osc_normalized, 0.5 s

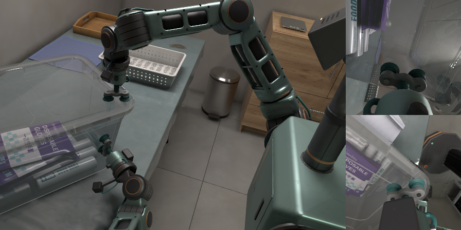R 570 -179 272, -3 -2 -100, -94 -33 3, 0. L 583 -119 144, 80 -59 14, -11 8 99, 0. Camera 289 591 817, 11 -81 -58, -96 -24 15

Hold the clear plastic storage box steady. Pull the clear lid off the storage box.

[0.008, 0.001, -0.002, 0.000, 0.000, 0.001, 1.00, 0.004, -0.001, -0.004, 0.000, 0.000, 0.001, 1.00]
